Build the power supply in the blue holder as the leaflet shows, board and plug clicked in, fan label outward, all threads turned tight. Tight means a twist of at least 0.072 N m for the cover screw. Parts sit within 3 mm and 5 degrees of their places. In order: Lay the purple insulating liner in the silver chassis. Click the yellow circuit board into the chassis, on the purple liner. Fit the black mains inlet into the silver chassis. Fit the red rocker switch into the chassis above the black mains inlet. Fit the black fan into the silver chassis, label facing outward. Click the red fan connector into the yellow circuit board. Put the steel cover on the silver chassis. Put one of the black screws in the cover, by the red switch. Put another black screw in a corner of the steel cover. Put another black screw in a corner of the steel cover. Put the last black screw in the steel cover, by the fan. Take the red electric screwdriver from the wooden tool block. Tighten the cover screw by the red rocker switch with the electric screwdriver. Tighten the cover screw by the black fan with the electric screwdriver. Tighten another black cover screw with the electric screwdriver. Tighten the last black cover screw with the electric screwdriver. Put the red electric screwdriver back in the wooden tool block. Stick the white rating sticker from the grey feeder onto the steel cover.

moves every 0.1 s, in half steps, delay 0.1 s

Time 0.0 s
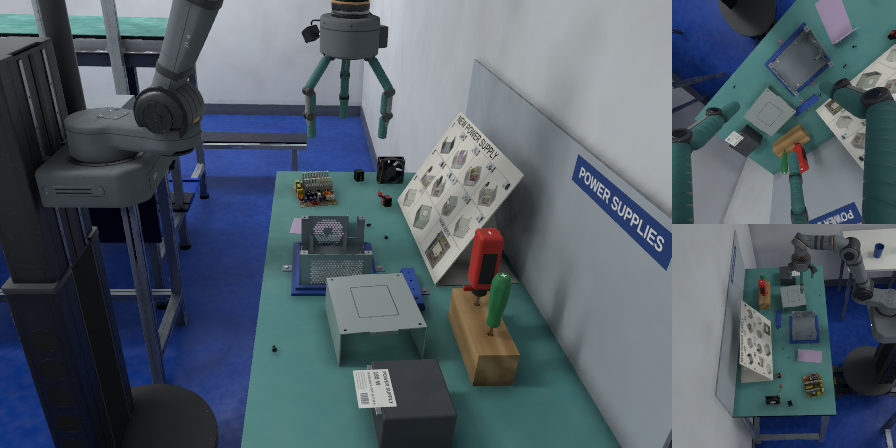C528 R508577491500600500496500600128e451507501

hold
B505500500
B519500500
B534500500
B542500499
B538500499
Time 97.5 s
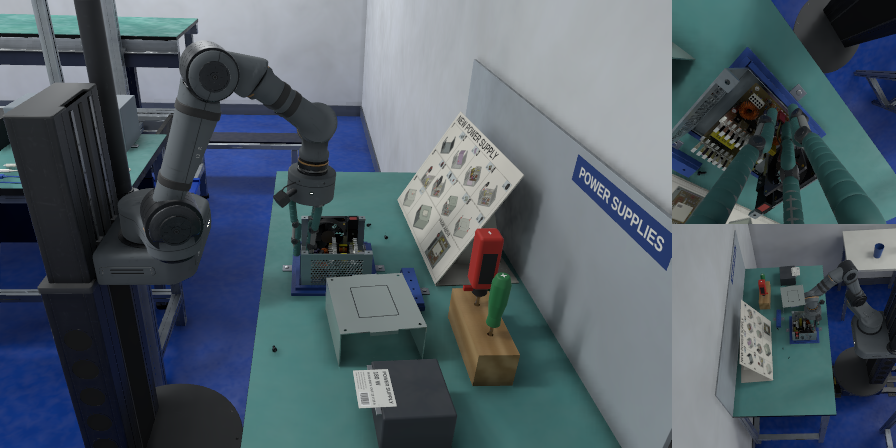C528 R489656512492600500400492496022e448553492

hold
hold
hold
hold
hold
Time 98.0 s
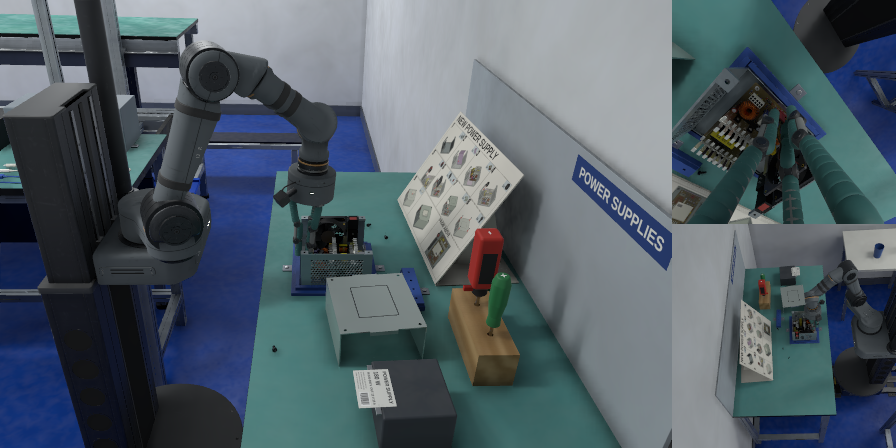C528 R489656512492600500400492496015e448553492

hold
hold
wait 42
R498500500499500492500
R498500500498500484500
R496500498500500480500
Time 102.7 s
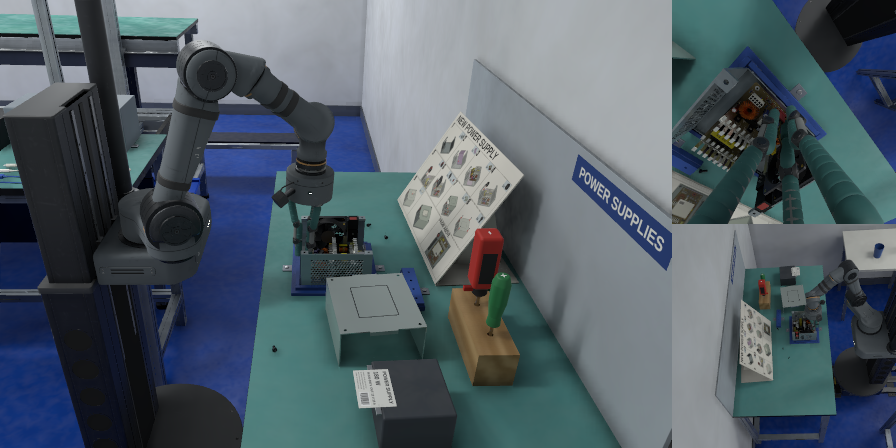C528 R489656513496600500400496496014e447552492

R496500498500500482500
R498504500501502488500
R500508500
R500510500500500500500
R500512500
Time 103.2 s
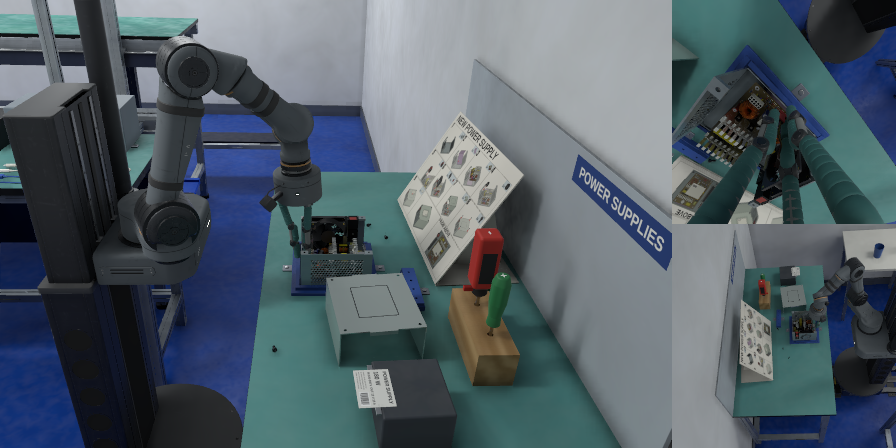C528 R488657512508600500400508497014e440551490

R500516500
R500518498
R500522498
R500524498
hold
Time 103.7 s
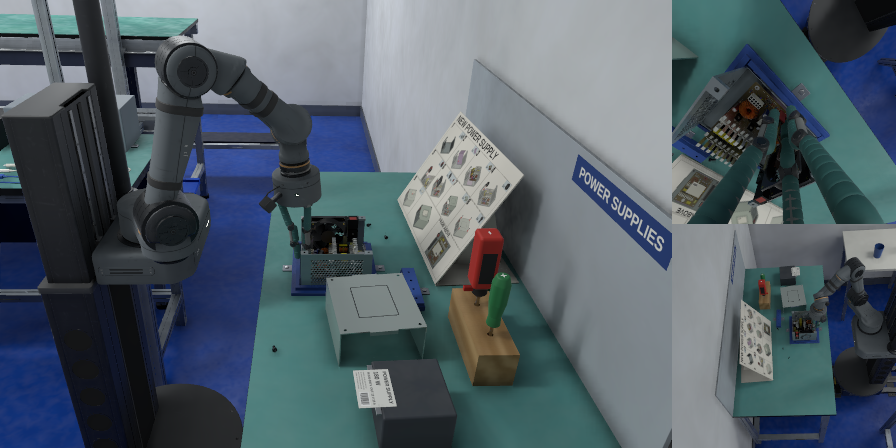C528 R488657513509600500400509496014e440550490

hold
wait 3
R500514498
R500506498
R498500498
R498494498
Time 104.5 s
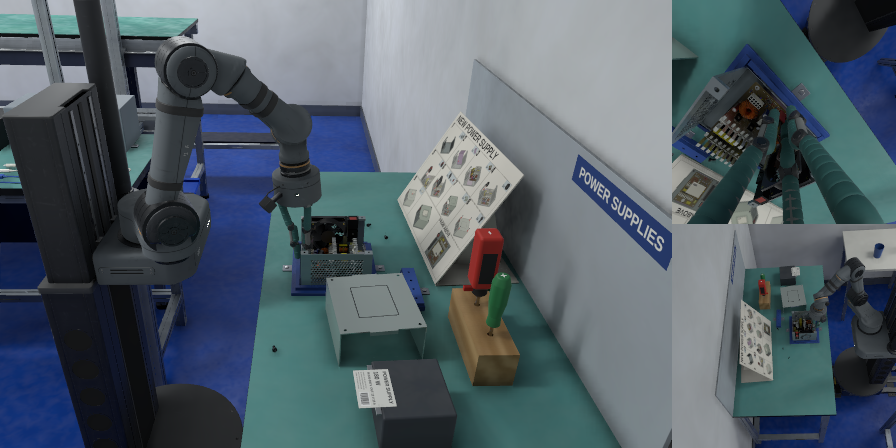C528 R488657513509600500400509496014e439551490

hold
hold
hold
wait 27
R500498500
R500502500500500500513
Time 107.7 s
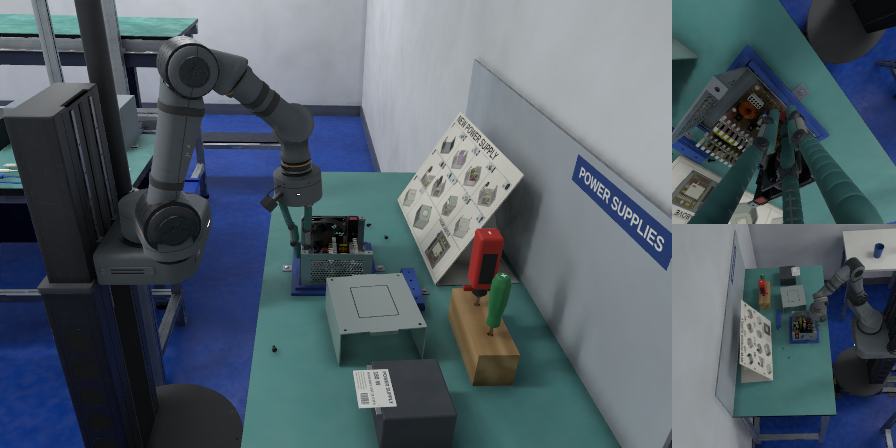C528 R488657512508600500400508496014e440550490

hold
hold
hold
hold
R502502500
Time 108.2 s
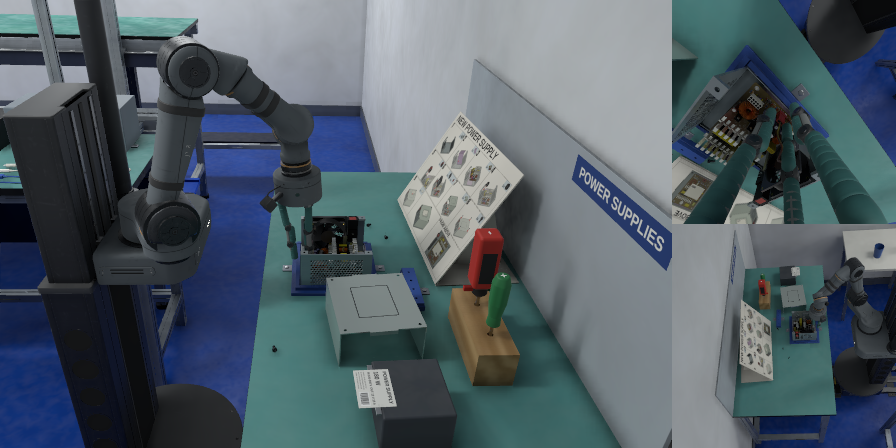C528 R488657512507600500400507496027e440551490

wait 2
R494488499
R487472495500500500530
R481452490498498500500
R484438482492494501500
R507426467482486504500
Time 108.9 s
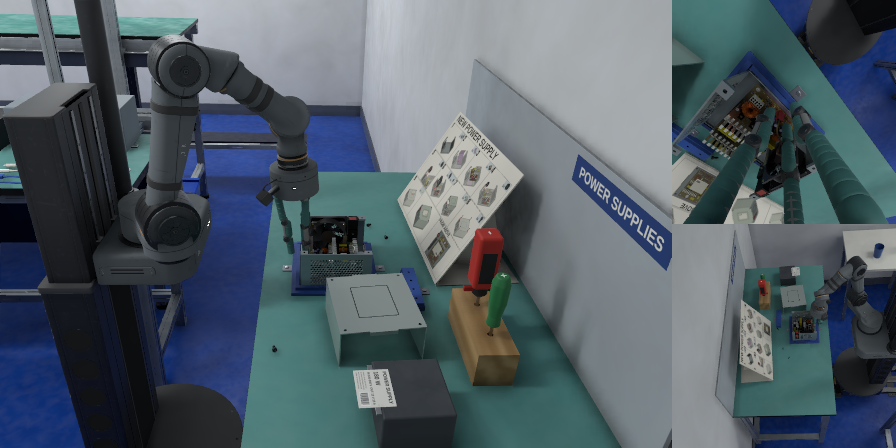C528 R486651511508600500400508496032e435549488

R533426452470476505500
R554444436457468508500
R565464425449462511500
R570476422447460513500
R568480423447460513500
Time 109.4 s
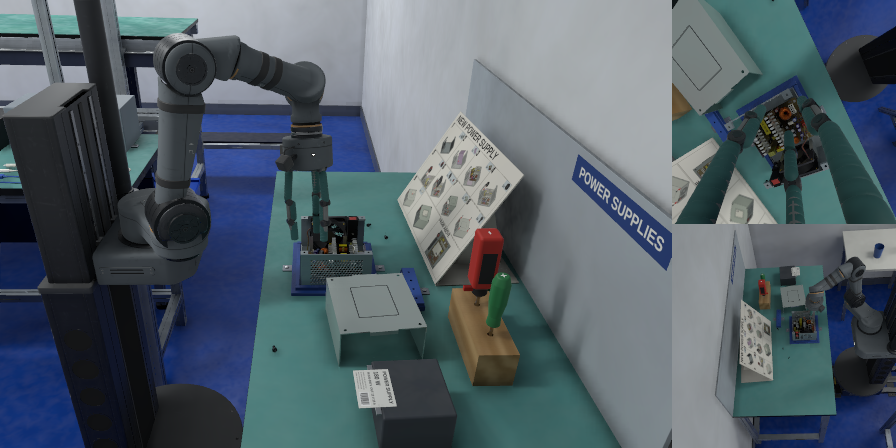C528 R495635498506596473404498472058e440550491

R563486427449462513500
R556496436455468513500
R542514456467478509500
R525528471479486506500
R511528487488492503500
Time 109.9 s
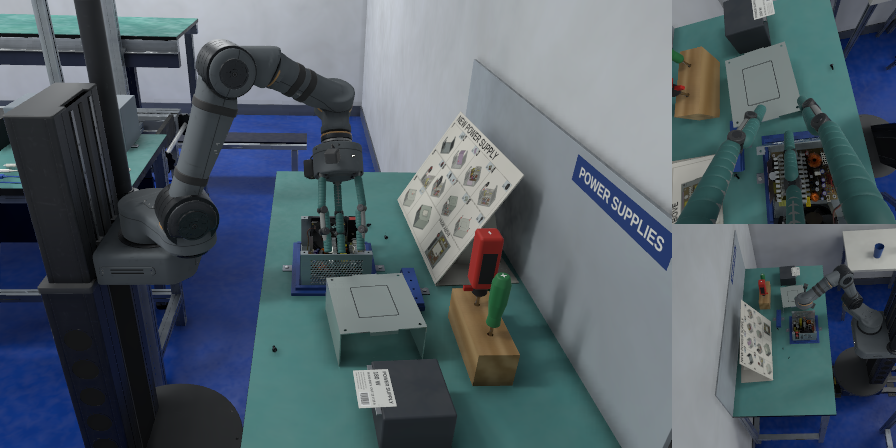C528 R510634480508579440418471451058e455553500

R504522496
hold
hold
R500500500
hold
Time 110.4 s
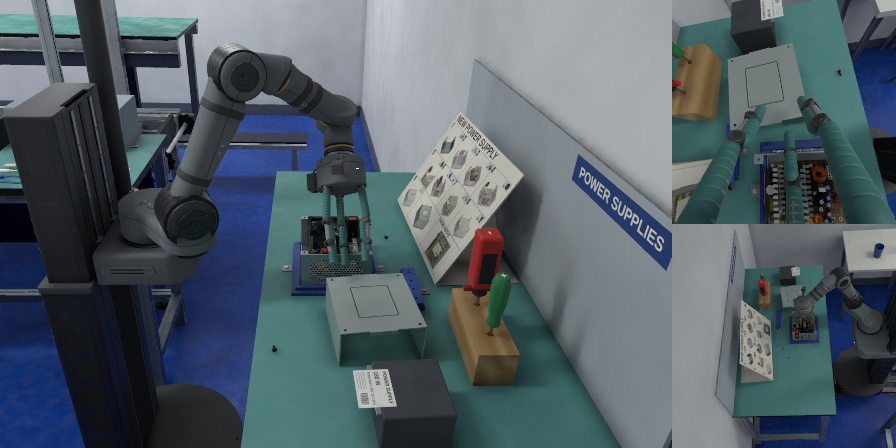C528 R511638479509576436420467450058e459555502

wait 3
R501508490e497508490
R500518478
R499526472
R501530474502500500500
R504528478
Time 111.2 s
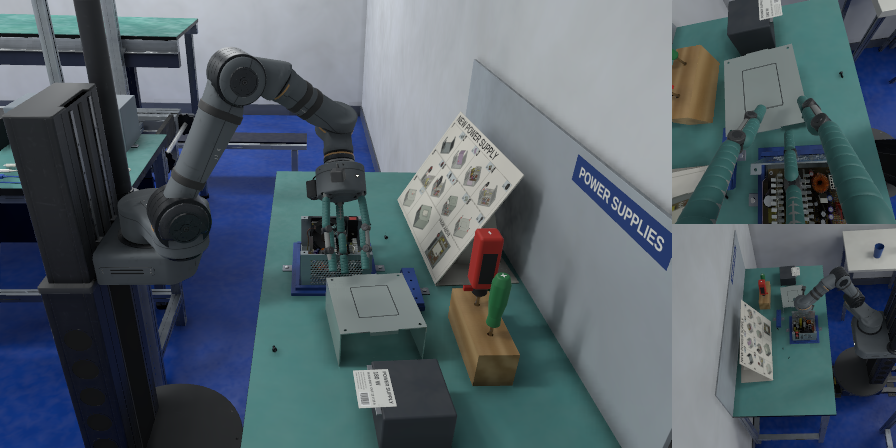C528 R511641475509576436420467450058e459557500

R502522480500500500489
R501512486
R501502492498500498500
R501488494490500497500
R503474492482500498488
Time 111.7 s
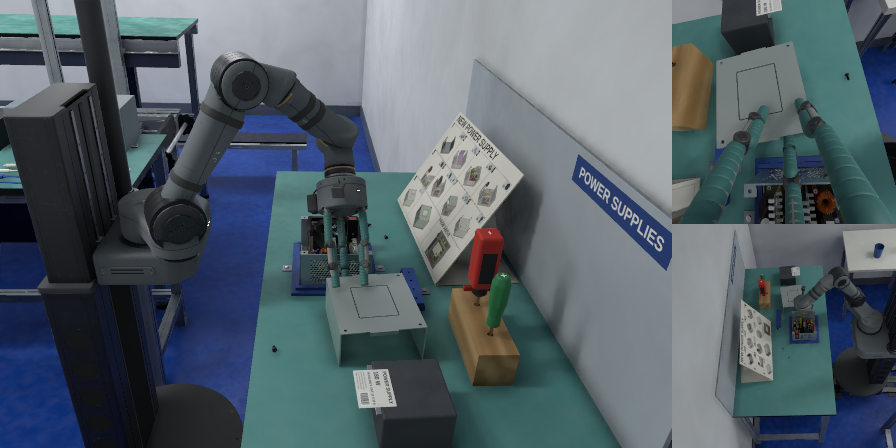C528 R512646470509576436420468450046e460558498

R501472492476500496500
R501476492472500497482
R501482492467500495500
R501484494467500495490
R501486494469500495500
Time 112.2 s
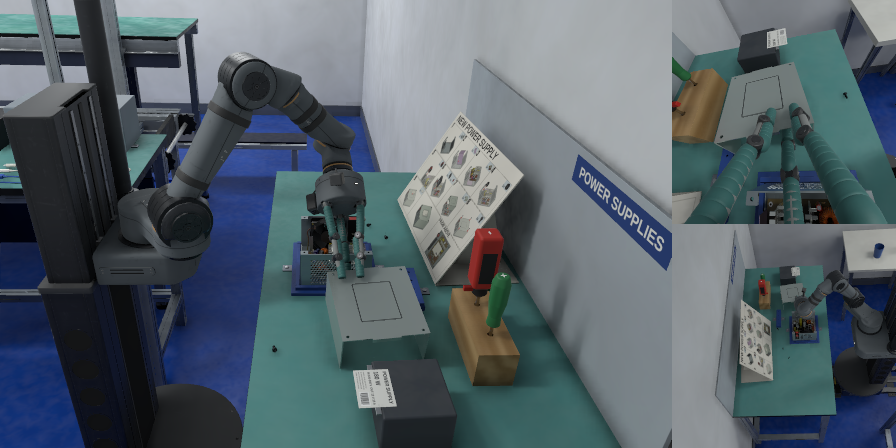C528 R512640468512559420419460458025e464560505

R501486494469500495500
R501488494470500497500
R501490494474500497482
R501496494482500498500
R499500494490500499500
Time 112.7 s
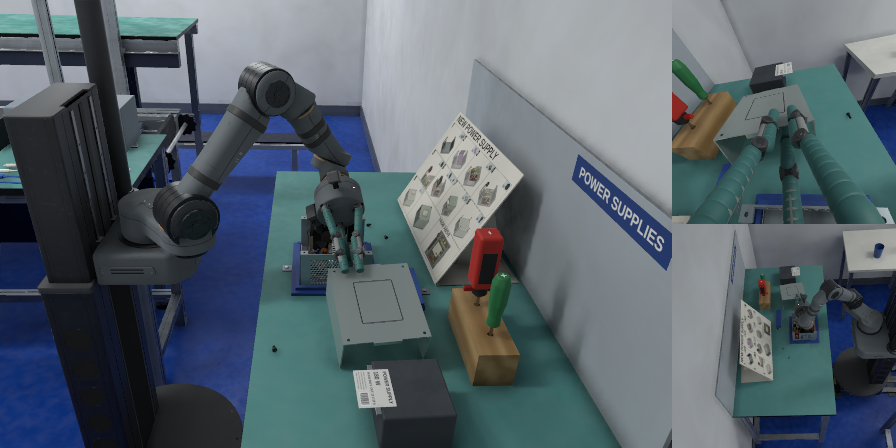C528 R513637466514535407417453470015e471566514

hold
R500502496
hold
hold
R500488500
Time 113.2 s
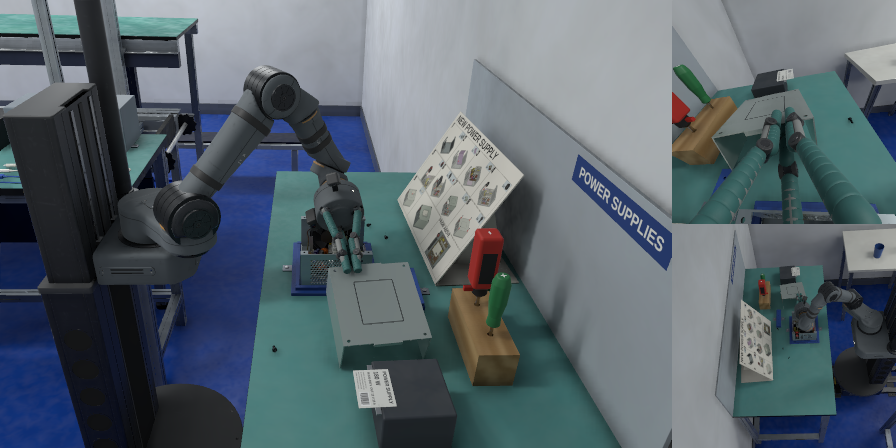C528 R513637466514530406417452472007e473568515

R498476504
R492464521500502498500
R488458541496502498500
R484454564494502499500
R480452578494504499500
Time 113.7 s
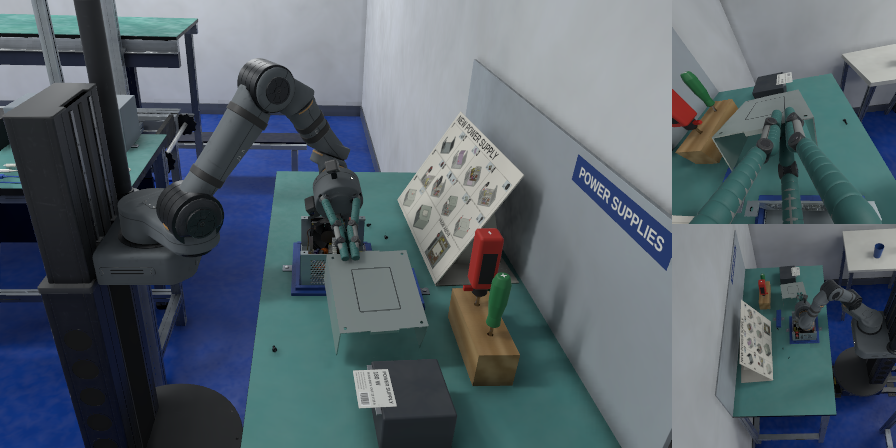C528 R511630470513532406417452473007e470564516

R477454589494506497500
R474458597
R474464601494504499500e496504563
R472468601494506499500
R474472599494506499500
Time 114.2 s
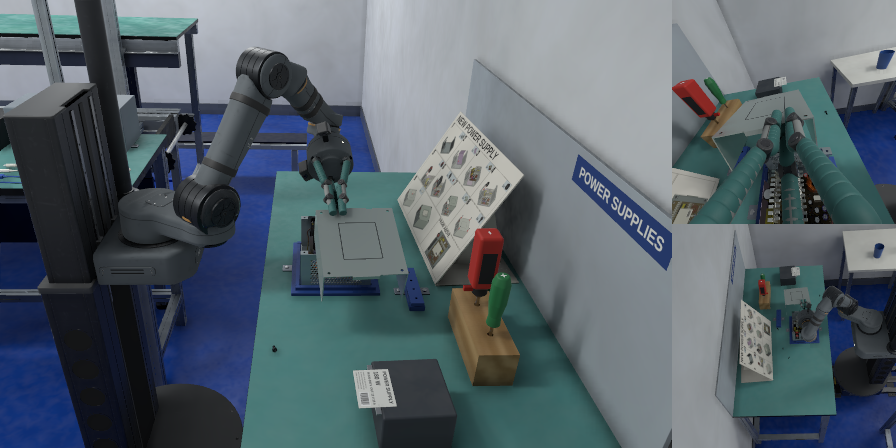C528 R505619494509529405415452477007e468561530

R476474597492504499500
R477478587
R479484574494502499500
R484490558496504498500
R489496547e499502552
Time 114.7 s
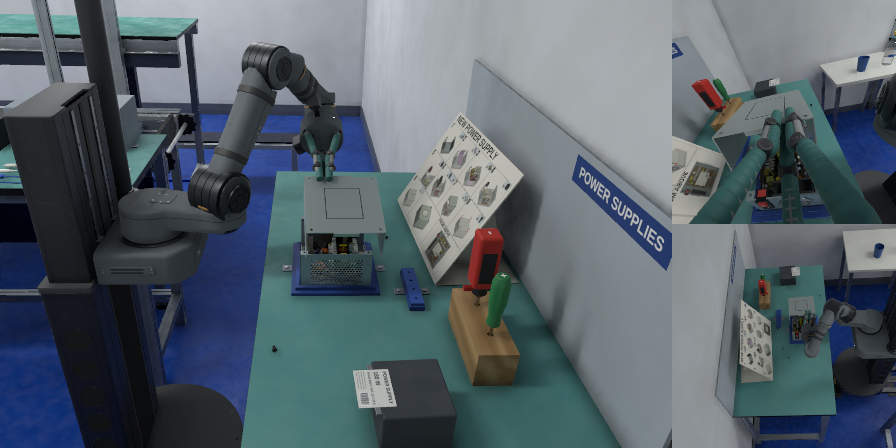C528 R498613518504526404414451483007e468562549

R491500531e496500539
R494500519496500498500e497500526
R497498506496500498500
hold
hold
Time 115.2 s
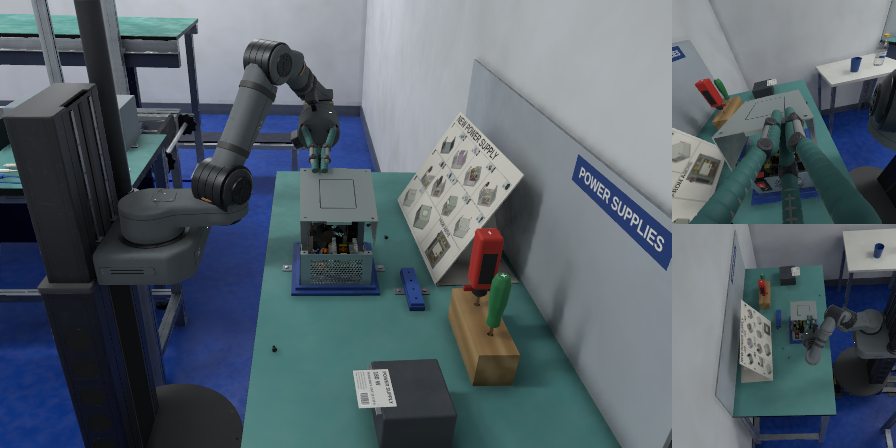C528 R496612526503524403414451485007e467562557

hold
R500500500498500498500
hold
hold
hold
R506502503496502504500
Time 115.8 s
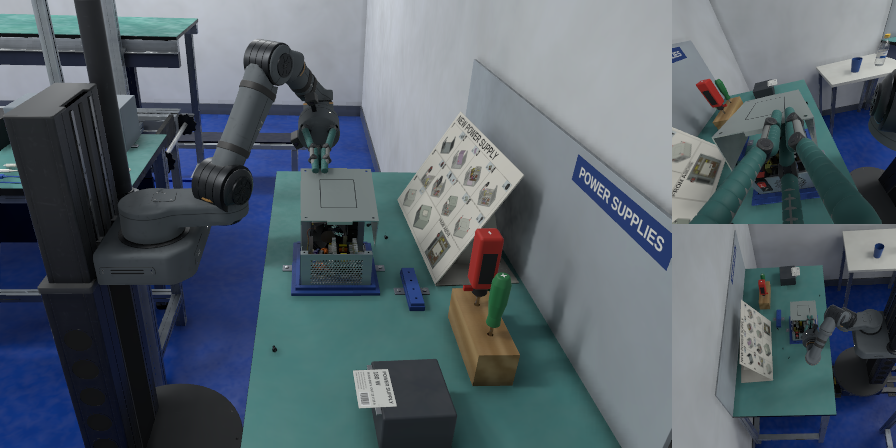C528 R496613526503524403414451485007e467562557

R515506507497502510500
R515510507497502510500
R508512503
R500512500e503502510
R496512500e499498510
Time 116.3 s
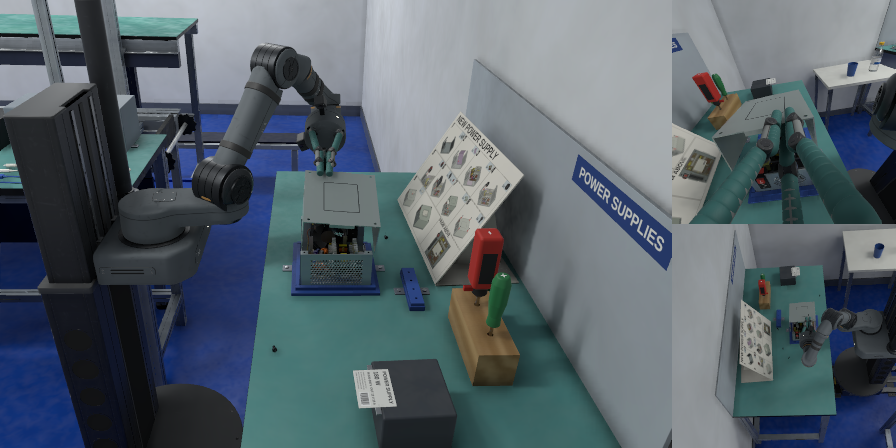C528 R499615527500523403417446487007e471565560

R494508503e497498506
R492504501498500496500e494498503
R492506499499500494500e494498501
R492508501499500492500
R492508501499500492500
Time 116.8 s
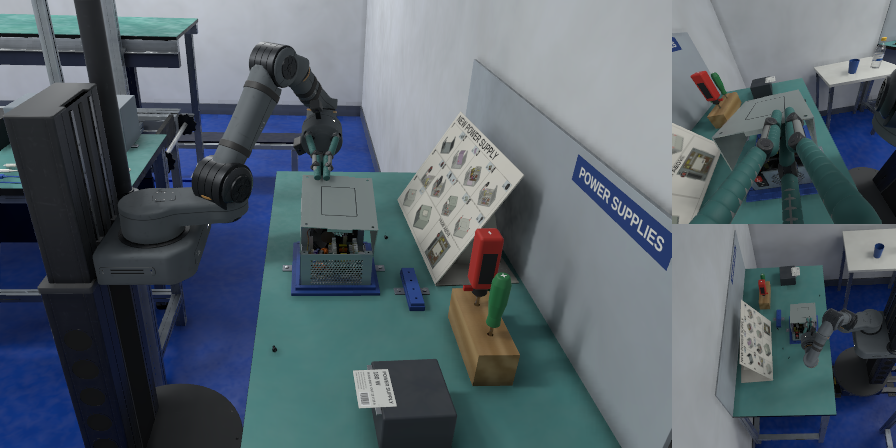C528 R497618527501524403416448486007e470564561

R492510501499500492500
R494514503
R499518506
R501518506
R500514504
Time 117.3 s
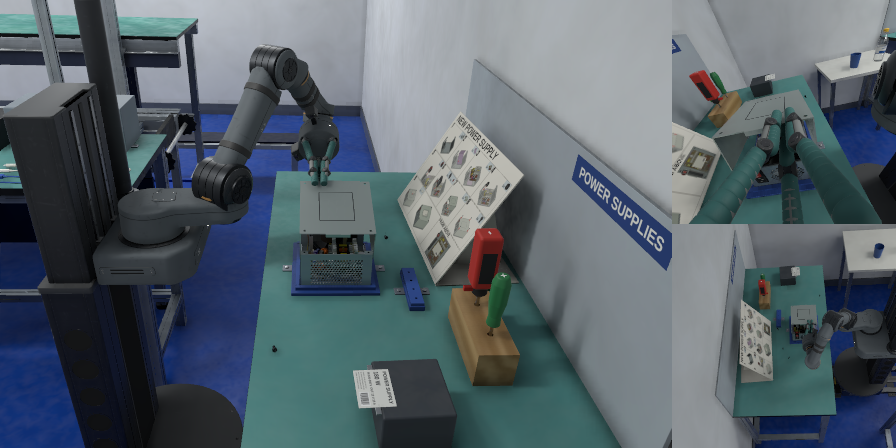C528 R496621528502524403414451486007e470566562

R500508502
R500502500
hold
hold
hold
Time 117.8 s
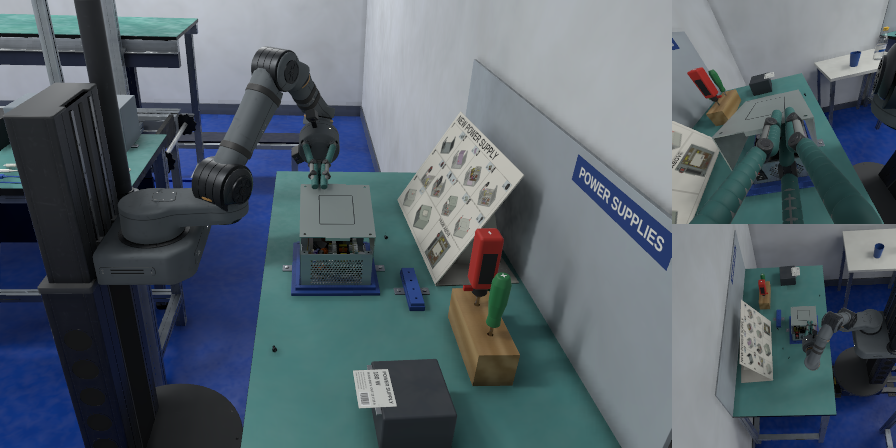C528 R496623529502524403414451486007e471567563

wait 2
R500504500496500498500
R500508498
R500512498
R500516498
R498518500
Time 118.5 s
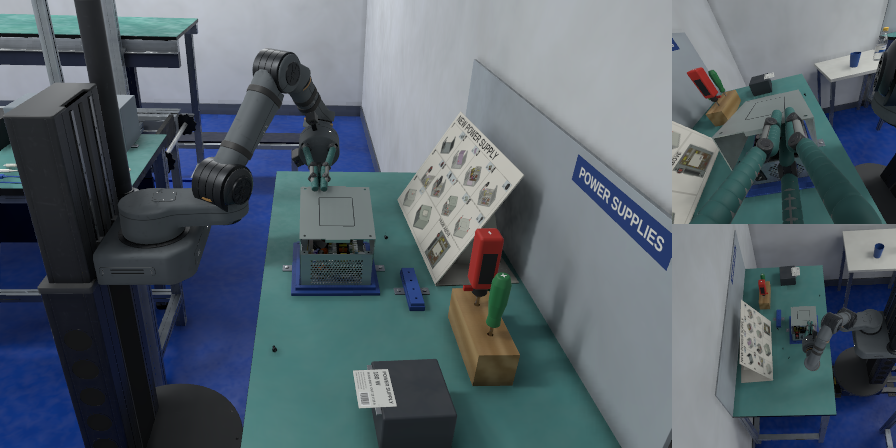C528 R496625528502523403414451487007e471569564

R500518502
R500522502
R500526500
R500524502498500498500
R500520502496502498500
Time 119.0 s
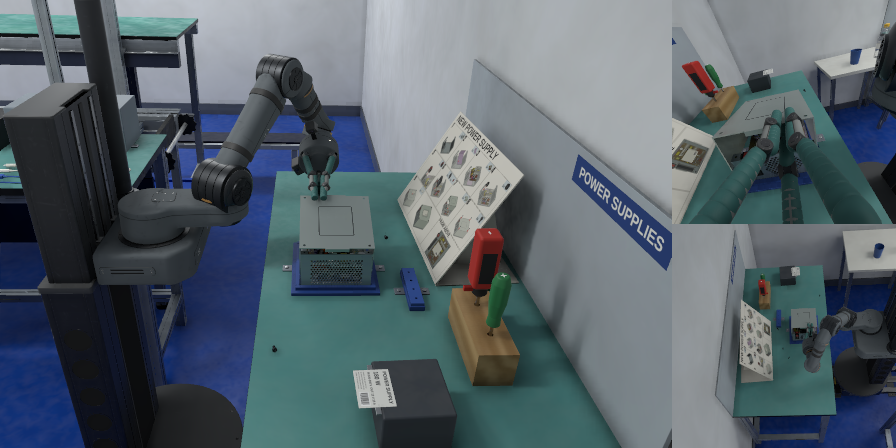C528 R496631528502522403414451487007e473572566

R500518502494500499500
R500516502492500499500
R500516504492500499500
R498516504492500499500
R500514504490500499500
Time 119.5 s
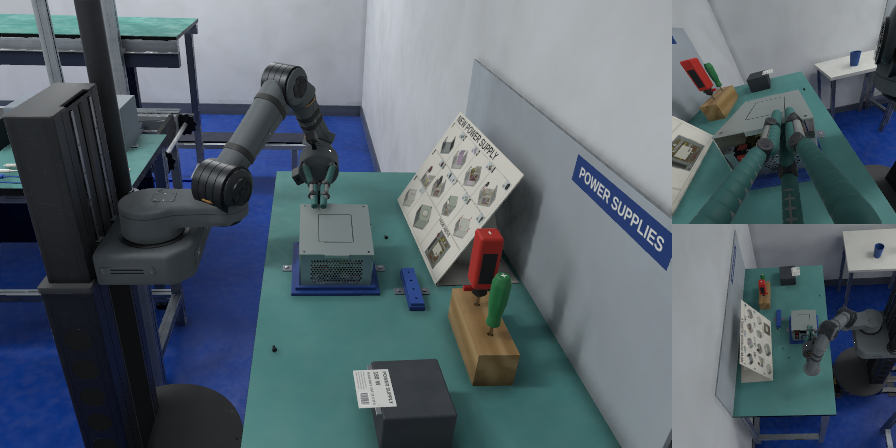C528 R496636529502518402413451490007e475578570

R501514506492500499500
R499514506492500499500
R499512506494500499500
hold
R500504502500500500500
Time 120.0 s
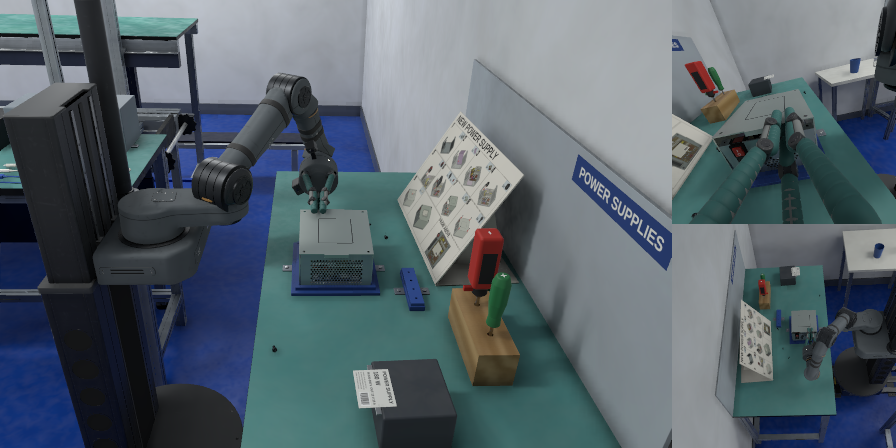C528 R496640530502509400413451494007e477585575

hold
hold
R500502502502500500513
R500500500
R500496500500498502500
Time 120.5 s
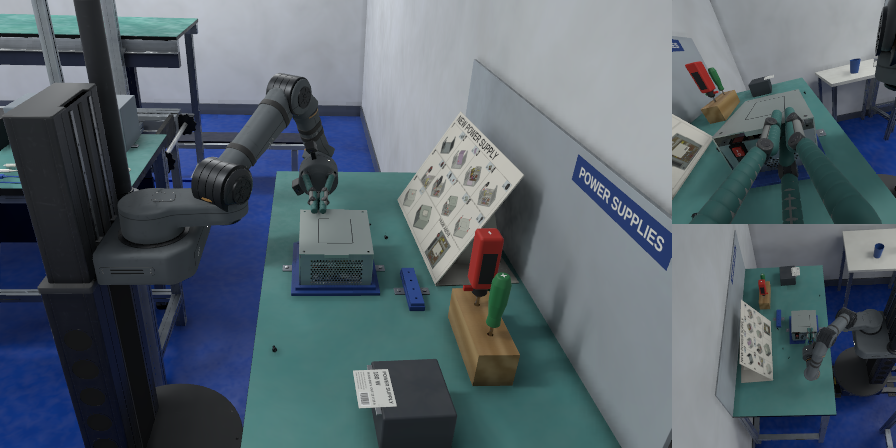C528 R496640530502510400413451494007e477585575

R500496498500498502500
R500496500504500502500
R500496504510500501500
R499496512516500500500
R500496518518500500500
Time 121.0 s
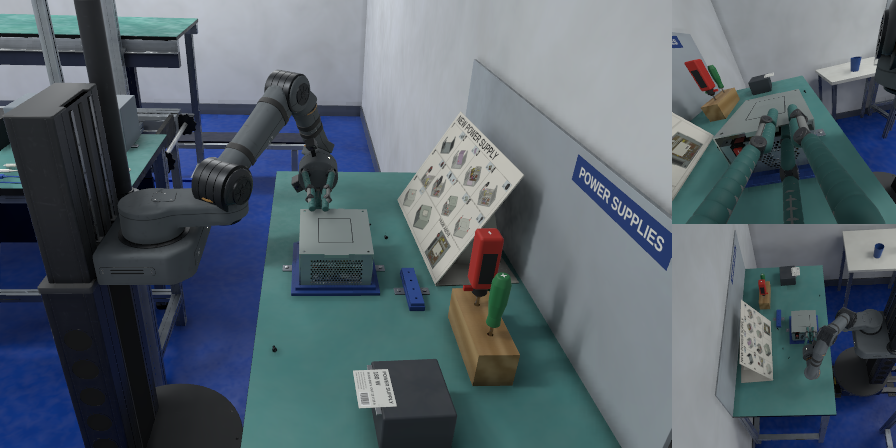C528 R496639531502513401414450491020e476582574

R500498518516500500500
R499500514512500501510
R499502510506500499500
R501506508
R501512506
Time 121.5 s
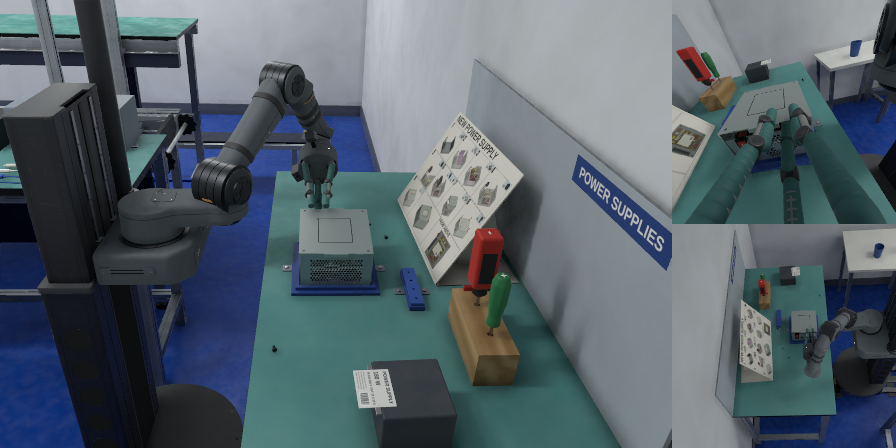C528 R496638534502525403414452485027e474577571

R501514506
R499510510
R500506516
R499502528
R498498540
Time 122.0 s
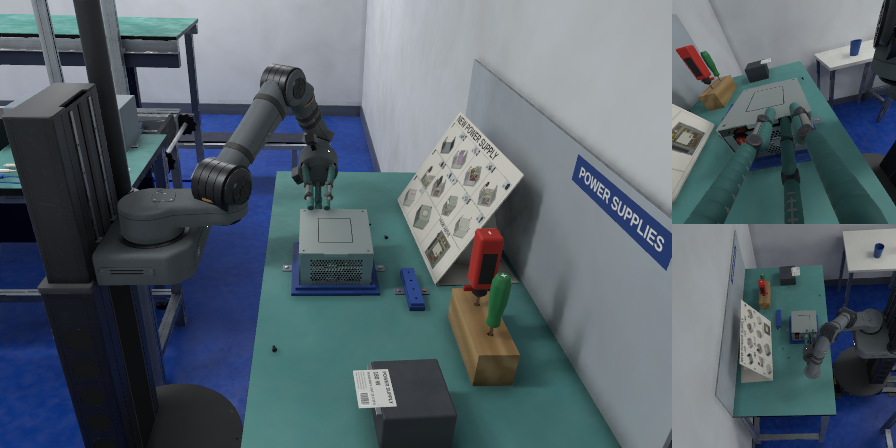C528 R496640535502524403413452486027e474579573

R498498542
R498496524
R501496506502500500500
hold
hold
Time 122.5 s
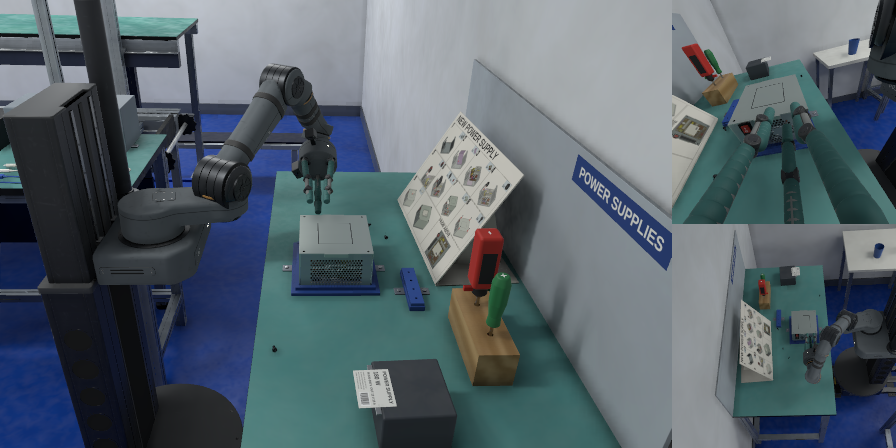C528 R496639542503526403414452485030e473580577

hold
hold
hold
hold
R498488504
R503474508502500500477
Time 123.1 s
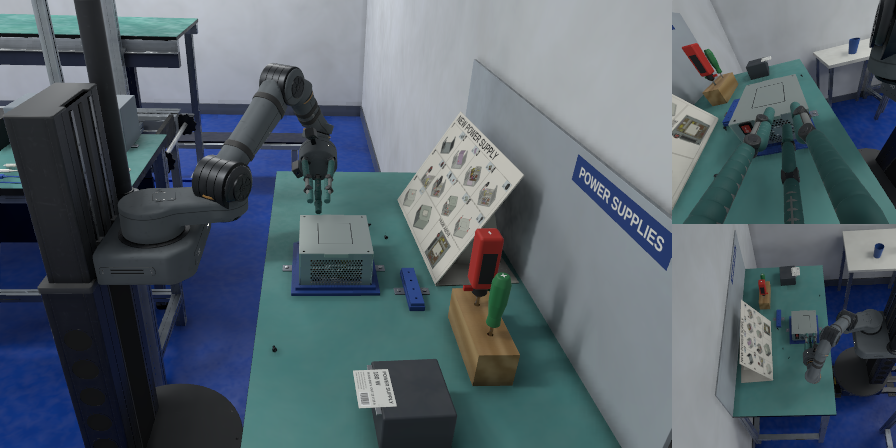C528 R496639542503526403414452485030e473579577

R516464502512504497500
R535462490525510491500
R557472470541516488500e519452410
R572486456551518485500e525458387
R577496448557522484500
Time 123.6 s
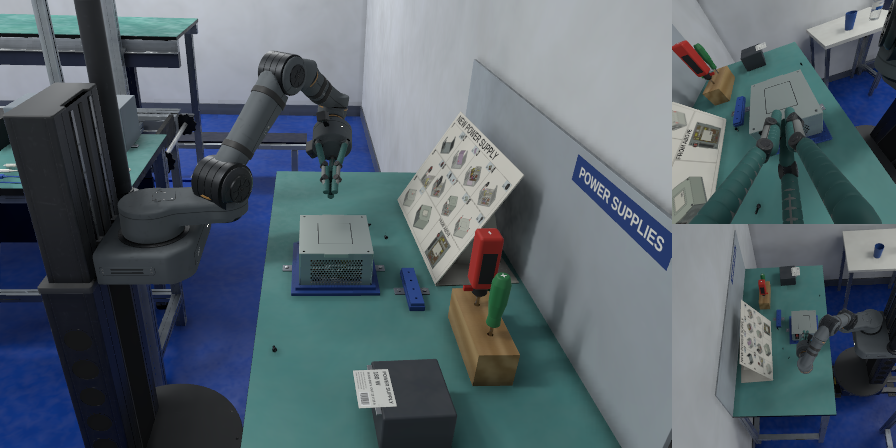C528 R505631539497548412409462482004e474570566

R579500450557524484500
R581504451557526486500
R581510451559526488500
R581518449559528488500
R581528449557530490500
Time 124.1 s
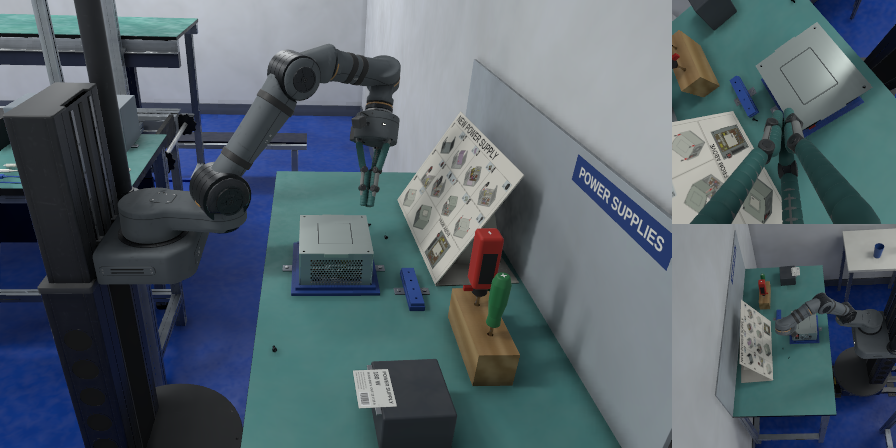C528 R526632526489586450402482490004e482564536

R578536454558530494500
R574540456558530496500
R572544454556532498500
R566550457552530501500
R555560468542524500500
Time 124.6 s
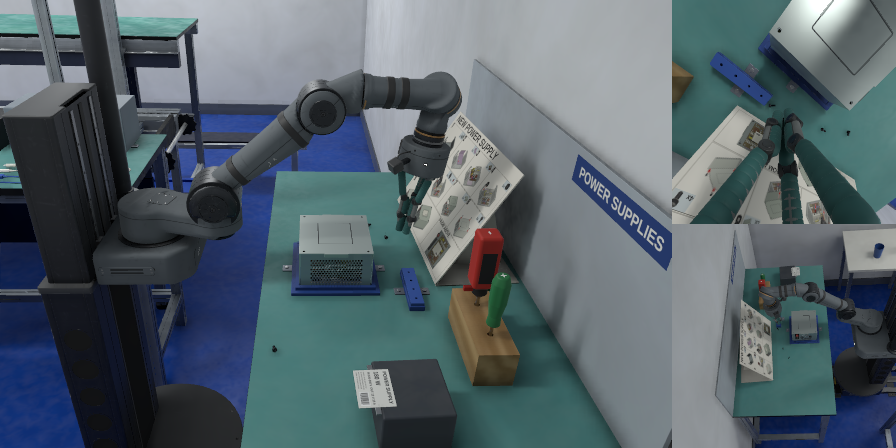C528 R546641514485599503402484511004e497573511

R542566480528516499500
R527562491514508499500
R518552498506504499500
R510536503
R506522501
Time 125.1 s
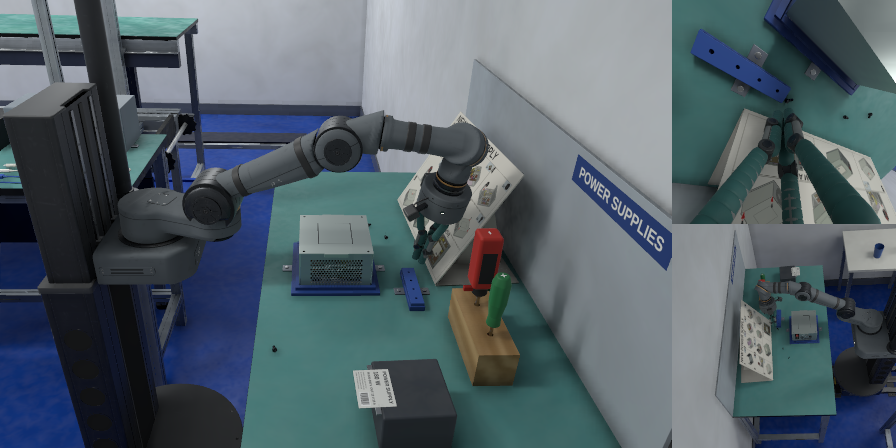C528 R554656509485596522403481518004e506587498

R502510502
hold
hold
hold
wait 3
R494502505491500495522
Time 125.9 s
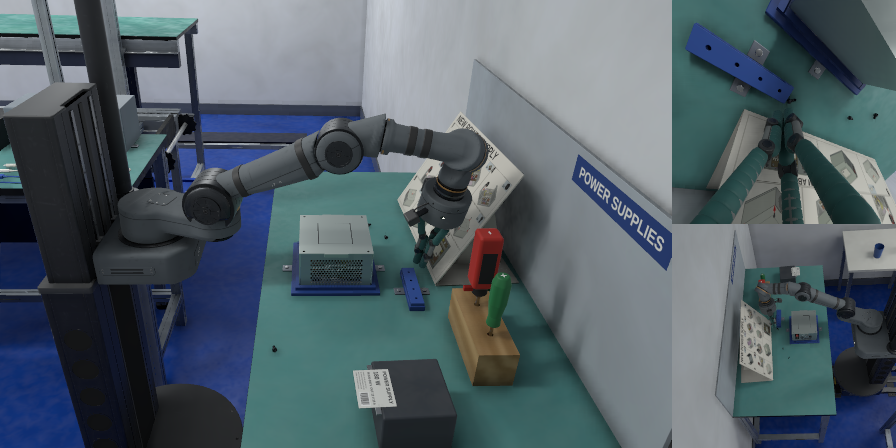C528 R555658510486596522403482518004e507588498

R489504511483500490500e463450516
R482500518476500486500
R480502518474500483500
R484508516478500484500
R489512511485500489500
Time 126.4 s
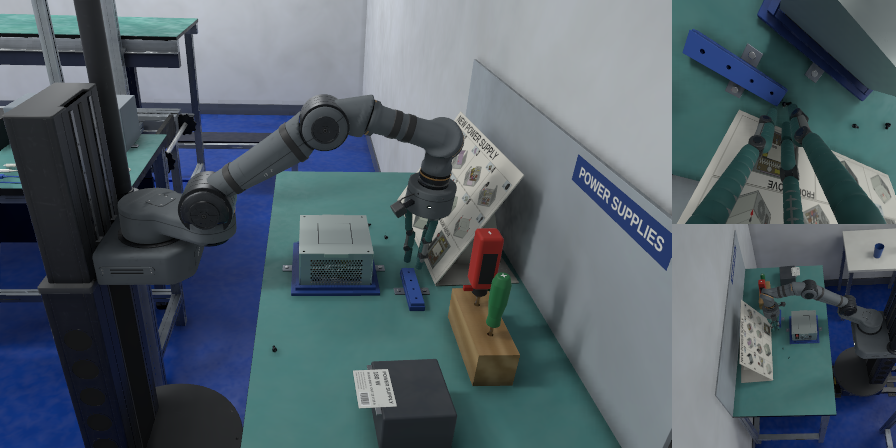C528 R551659513495600507402494520026e497576503

R492518505
R494524503
R496524498
R498526498500502504493
R498528498
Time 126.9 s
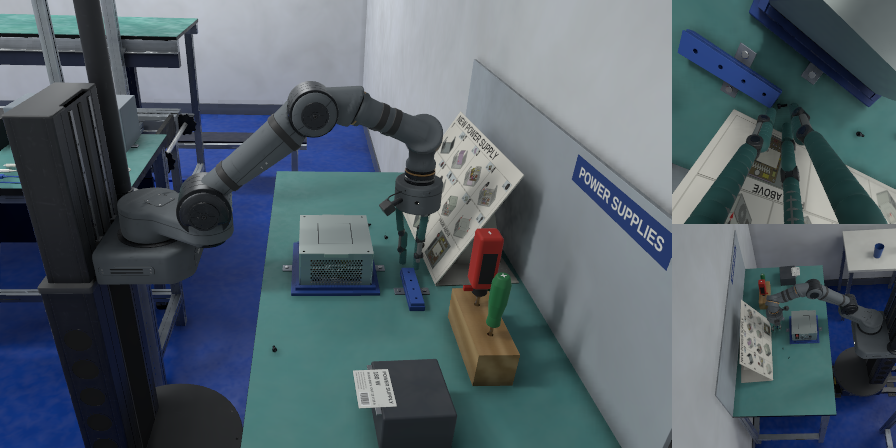C528 R550661514502600499402502520026e493573506

hold
R494526503505500506500
hold
hold
R494526503505500506508
hold
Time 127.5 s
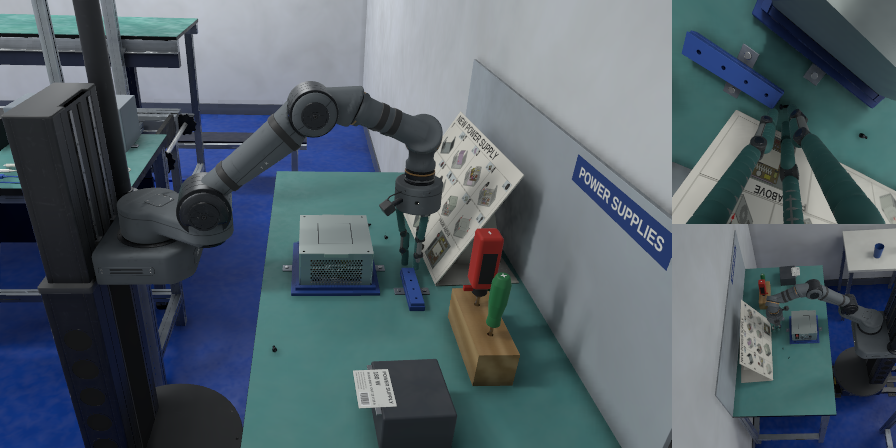C528 R550661514502600498402503520019e493573506

hold
hold
hold
hold
R496512498
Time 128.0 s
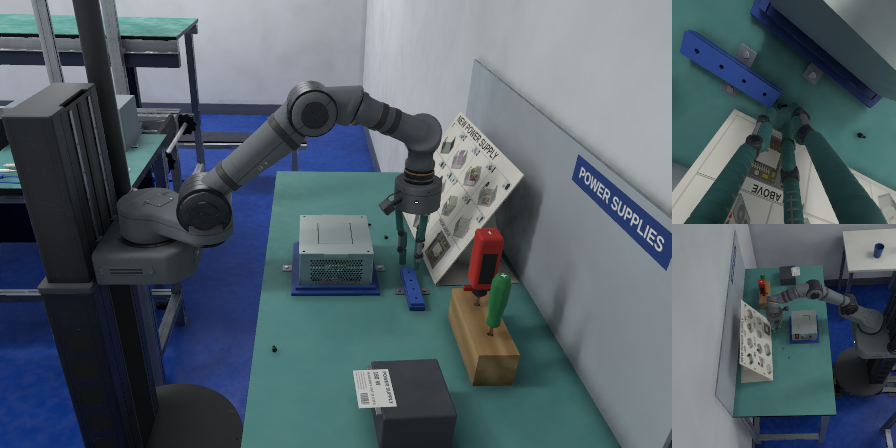C528 R550661514502600498402503520026e493573506

R496496498505504506500
R498472496504516504500
R497448494504528502500
R495446492502546500500
R499468494502560500500
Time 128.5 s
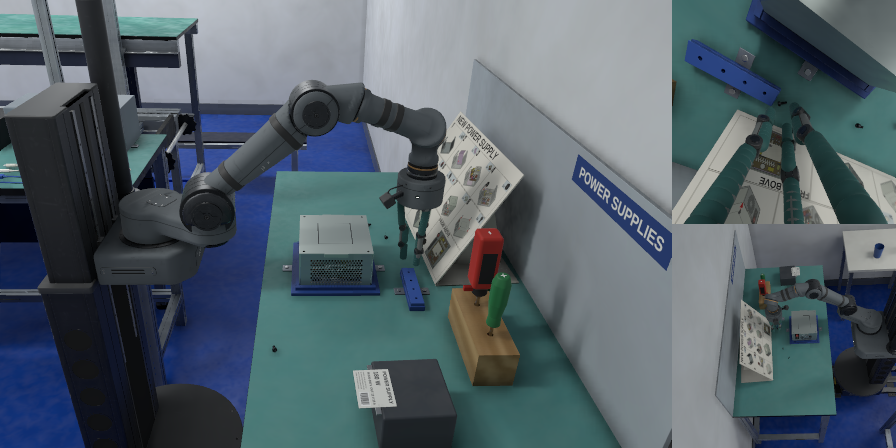C528 R550656514500600500405500530027e493571506

R504490496500568502500
R502498496500568502500
R502500496500568500500
R501500494500568500500
R501500494500568500500
